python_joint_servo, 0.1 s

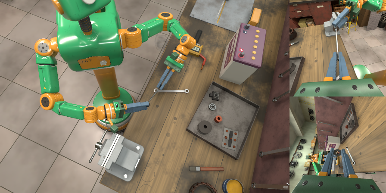R joints 60 10 -61 86 -75 43 37, 357 188 168, -7 98 -21, 12 -20 -97, 24. L joints 114 131 -94 124 -53 77 -49, 266 278 145, 55 -59 -60, -70 -71 5, 6. Torso joints 770. Camera 636 104 964, -37 10 -92, 19 98 4
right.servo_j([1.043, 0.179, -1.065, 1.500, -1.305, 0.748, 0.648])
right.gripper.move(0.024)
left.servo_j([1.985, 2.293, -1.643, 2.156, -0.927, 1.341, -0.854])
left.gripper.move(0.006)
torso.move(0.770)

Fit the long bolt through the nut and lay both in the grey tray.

right.servo_j([1.041, 0.171, -1.078, 1.509, -1.322, 0.732, 0.665])
right.gripper.move(0.000)
left.gripper.move(0.000)
